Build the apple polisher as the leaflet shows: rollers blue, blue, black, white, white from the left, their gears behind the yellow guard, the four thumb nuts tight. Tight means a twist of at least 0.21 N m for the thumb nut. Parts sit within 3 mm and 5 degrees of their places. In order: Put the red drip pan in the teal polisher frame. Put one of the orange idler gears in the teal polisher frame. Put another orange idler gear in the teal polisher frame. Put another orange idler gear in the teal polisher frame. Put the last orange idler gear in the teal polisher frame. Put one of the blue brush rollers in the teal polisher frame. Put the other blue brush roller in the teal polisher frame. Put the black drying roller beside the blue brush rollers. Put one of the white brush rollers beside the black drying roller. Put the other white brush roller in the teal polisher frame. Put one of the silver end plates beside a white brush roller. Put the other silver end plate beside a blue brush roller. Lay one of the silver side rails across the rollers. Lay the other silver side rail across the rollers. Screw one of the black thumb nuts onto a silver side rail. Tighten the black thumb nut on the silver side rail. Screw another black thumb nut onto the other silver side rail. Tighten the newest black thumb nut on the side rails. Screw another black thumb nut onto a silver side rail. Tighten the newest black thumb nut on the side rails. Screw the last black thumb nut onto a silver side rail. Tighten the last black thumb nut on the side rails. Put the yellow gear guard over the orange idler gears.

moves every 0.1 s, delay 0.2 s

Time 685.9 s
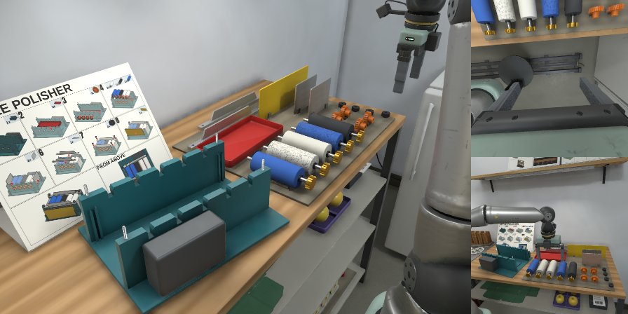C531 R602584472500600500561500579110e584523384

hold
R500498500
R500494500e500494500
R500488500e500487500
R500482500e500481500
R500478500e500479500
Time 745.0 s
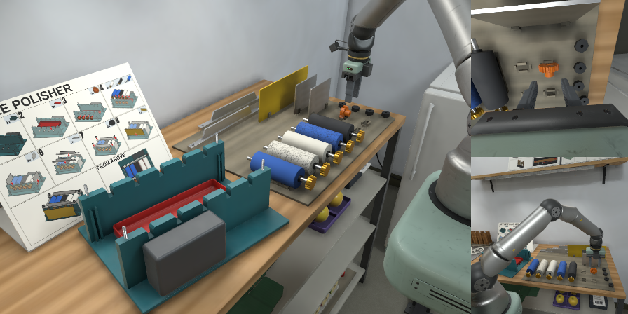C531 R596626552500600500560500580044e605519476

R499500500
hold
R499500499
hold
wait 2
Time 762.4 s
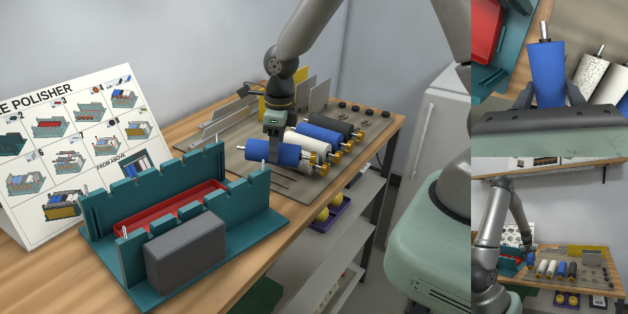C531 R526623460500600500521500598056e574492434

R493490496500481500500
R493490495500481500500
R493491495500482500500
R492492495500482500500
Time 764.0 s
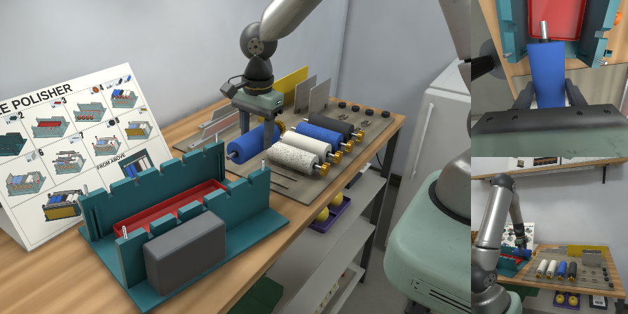C531 R513611452500600500419500559056e578491436

R492494495500481500500
R493494495499481500500
R492494495499482500500
R492494495500482501500e501503506
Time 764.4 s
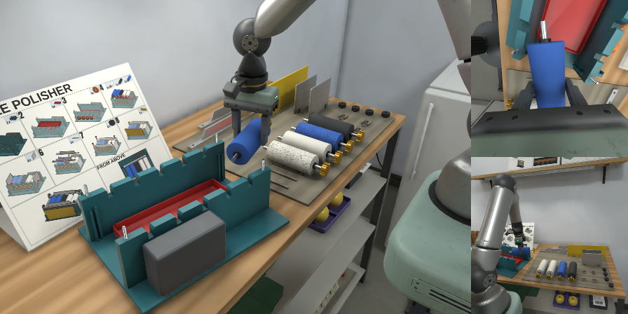C531 R510609450500600500406500533056e578492437

R491494494500481501500e501503506
R492494495500481500500e499504505
R491495494500482500500
R490495494500482500500
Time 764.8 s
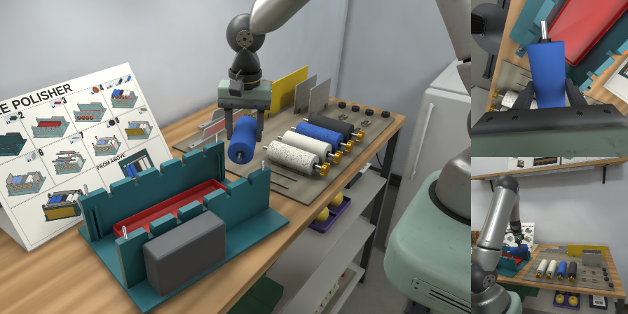C531 R506606448500600500400500505056e578493440

R491495494500481500500
R490495493500481500500
R489496493500482500500
R488498493500482500500
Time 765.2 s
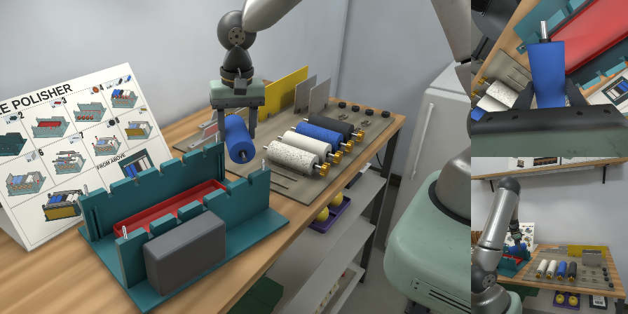C531 R502604445500600500403500477056e576495441

R487500493500482500500
R488504492500481500500
R489510493500482501500
R492514495500484501500
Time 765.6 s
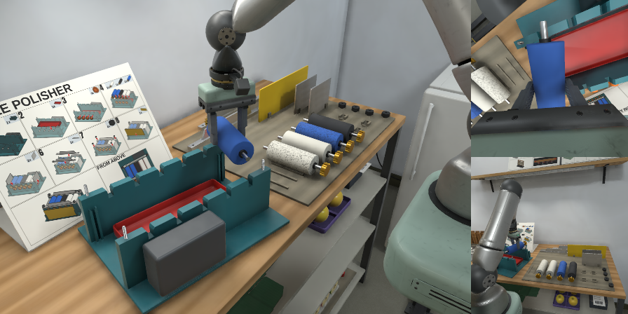C531 R496605442500600500413500450056e573498444

R496517497500488500500
R499517498500493500500
R500511499500497500500
hold
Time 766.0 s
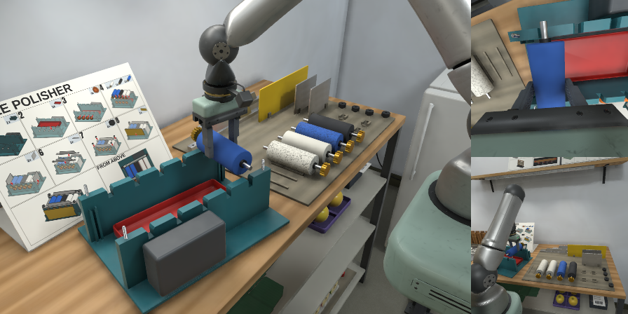C531 R494612440500600500424500435056e569503447

hold
hold
R501503500
R501508500
R500509500
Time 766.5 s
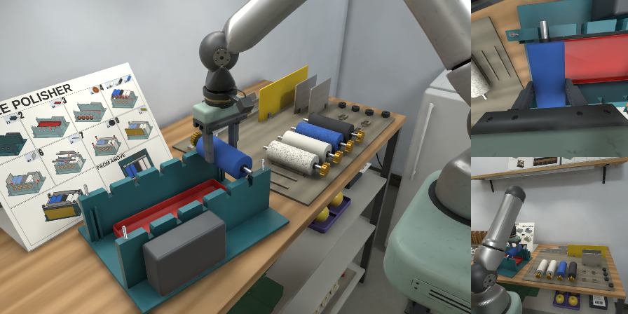C531 R494614440500600500424500434056e568504447

R500508500
R500507500
R500508500500499500500
R500508500
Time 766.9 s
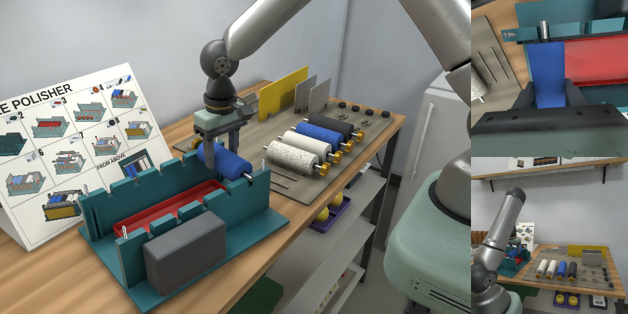C531 R494618440500600500424500434056e567505448

R500508500
R500505499
hold
hold
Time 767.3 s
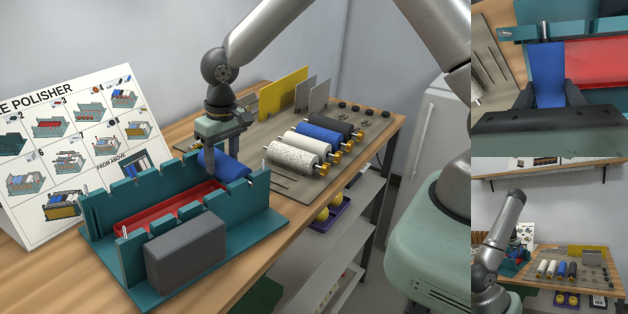C531 R494621440500600500425500434056e565507449

hold
hold
hold
hold
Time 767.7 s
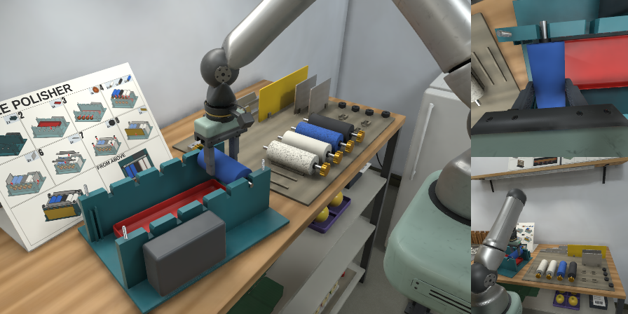C531 R494621440500600500425500434056e565507449

R500500500499500500514
R500500500499500500507
hold
hold
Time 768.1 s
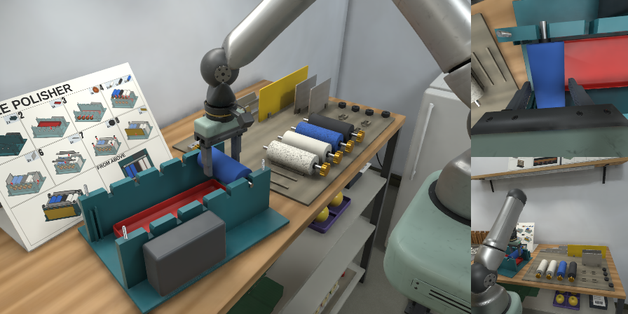C531 R494621440500600500425500434062e565507449

hold
hold
R500487500
R501475501500502500500
R509474508501508500500
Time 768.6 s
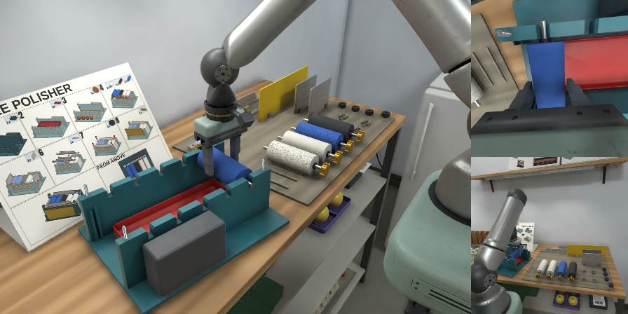C531 R494621440500600499425500434063e566506449

R517479516500514500500
R521486520500517500500
R522493521500519499500
R520498519500519499500
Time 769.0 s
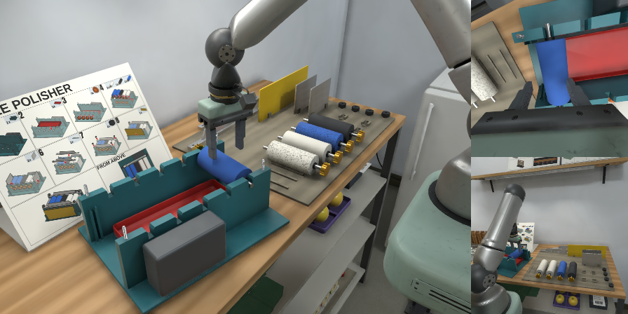C531 R499610445500600500416500446063e575499446

R519499518500519500504
R517499517500519500500
R516500515500519500500
R515501515500519500500
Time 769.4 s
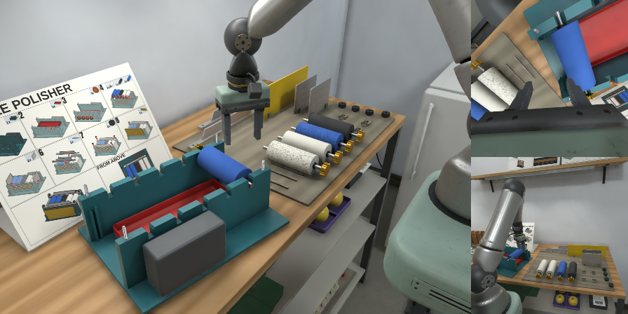C531 R508609453500600500404500473067e580496445

R515501514500519500500
R515501514500519500500
R515501513500519500500
R514501514500519500500
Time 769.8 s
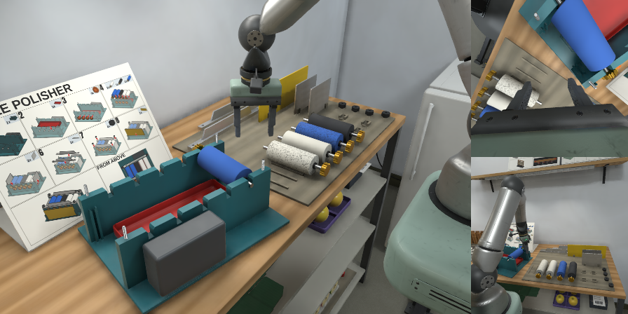C531 R514610459500600500400500502067e583493444

R513501513500519499500
R514501513500519499500
R514501512500519500500
R513501513500519500500
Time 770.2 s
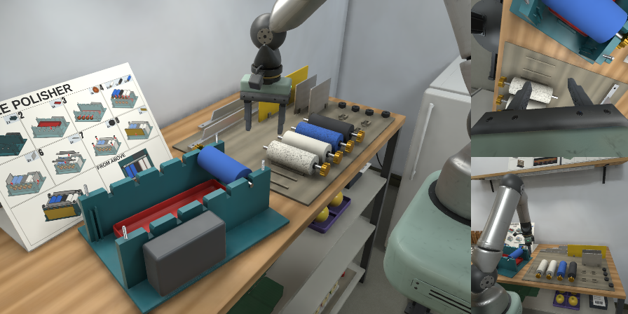C531 R521610465500600500405500531067e585492443

R513501513500519500500
R513501512500519500500
R513501512500519500500
R512500512500518500500
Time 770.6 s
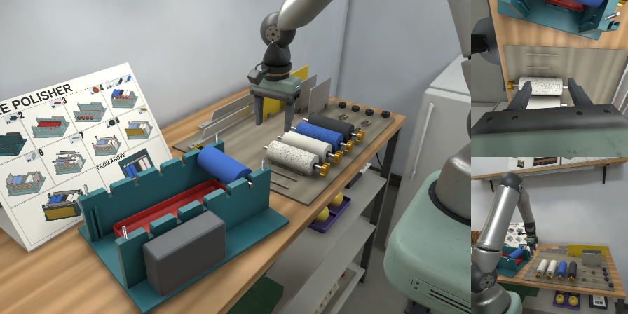C531 R527610471500600500418500557067e587491442

R513500512500519500500
R513501512500519500500
R513502513500519500500
R513501513500519499500
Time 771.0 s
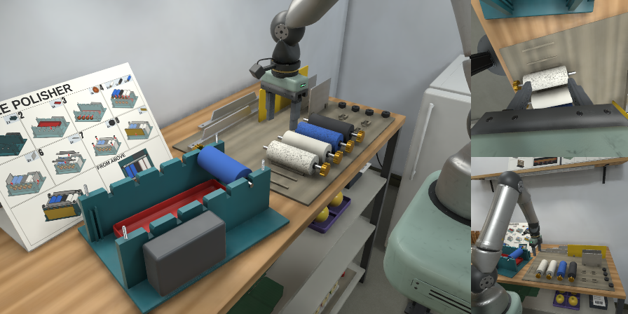C531 R532611476500600500438500578067e589490441

R513501512500519499500
R513501512500519500500
R514501513501519500500
R514501513501519500500
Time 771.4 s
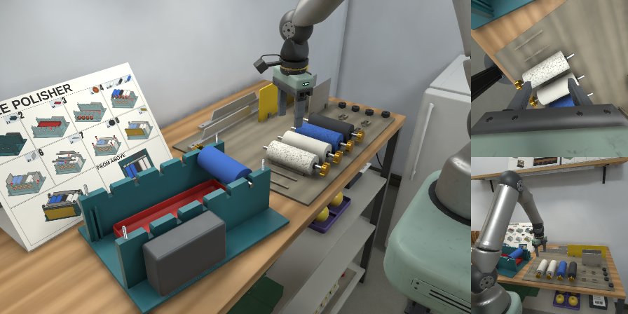C531 R538611482500600499463501593067e590490442

R514501513500519500500
R515501514500519500500
R515501514500519500500
R515502515500518500500
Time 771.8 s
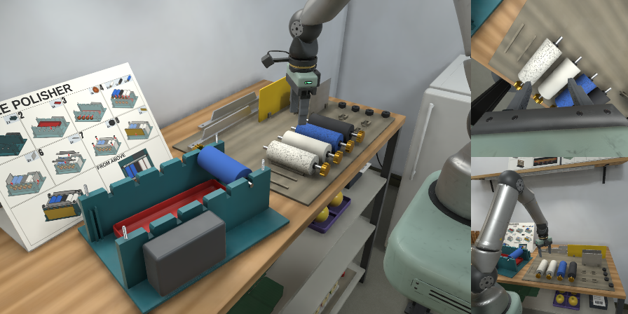C531 R544612488500600500492500600067e591490442

R516502515500519500500
R516503515500519500500
R517503516500519500500
R518505518500519500500
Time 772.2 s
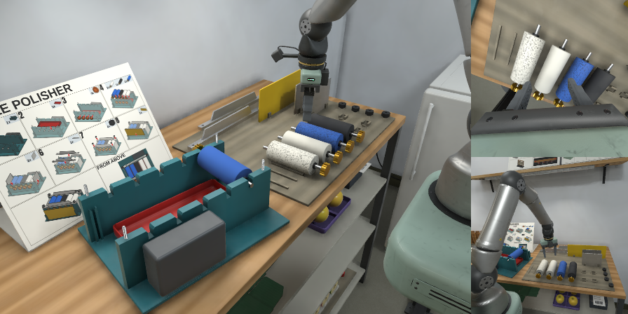C531 R551612494500600500521500598067e591491444

R520506519500519500500
R521510520500518500500
R521515519500516500500
R513521512500512500500
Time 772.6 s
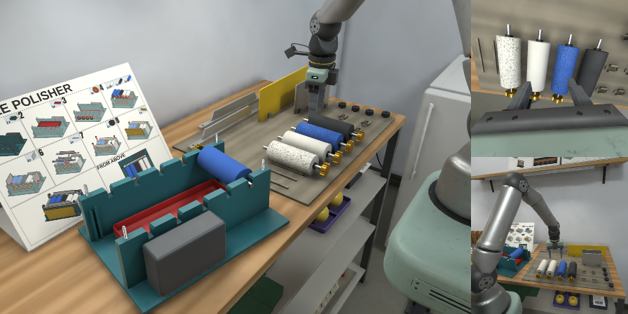C531 R559615502500600500548500588067e592493448

R506522506500507499500
R502514502
hold
hold
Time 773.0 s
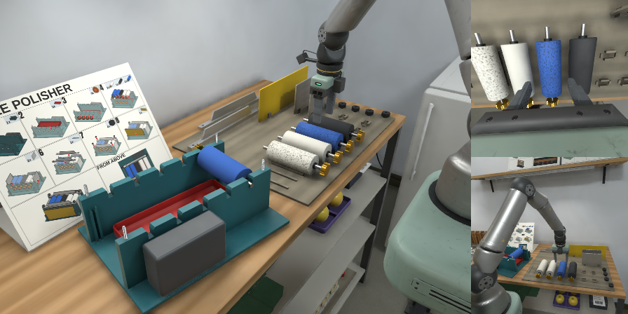C531 R564623507500600499561500579067e591498453

hold
R499510500e502505506
R500520500e499510512
R500525500
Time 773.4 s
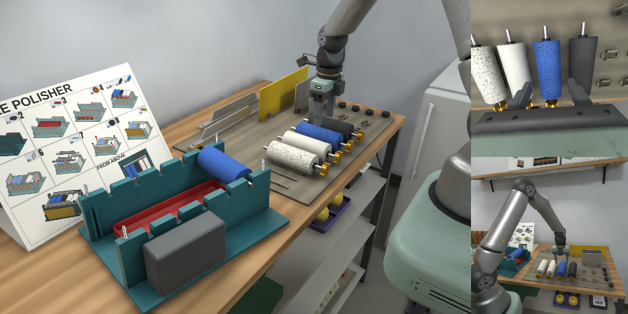C531 R564624507500600500561500579067e591498454

R499524500
R500522500
R501519500
R500511500
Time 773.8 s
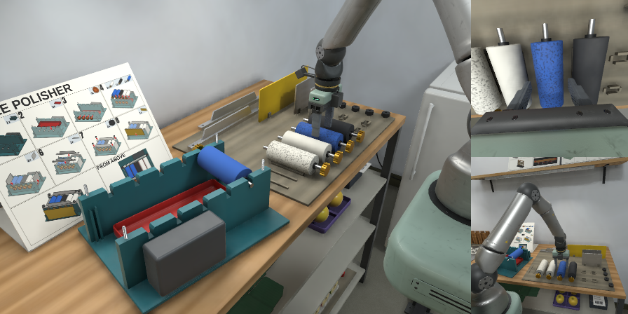C531 R564635507501600499561500579067e589504460

hold
R500500500
R500500500500501501460
R500500500500501501460
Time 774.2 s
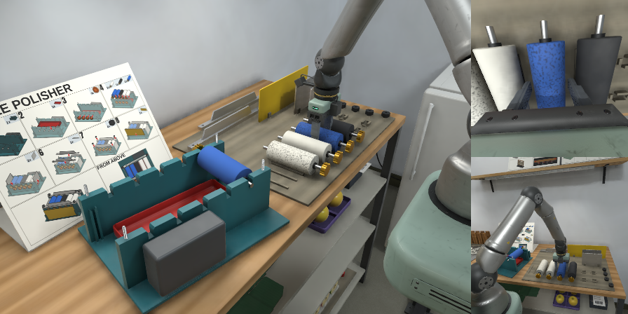C531 R564639507501600500561500579067e588506461

R500500500500500500460
R500500500501500500490
R500500500501500500490
R500500500500500500490
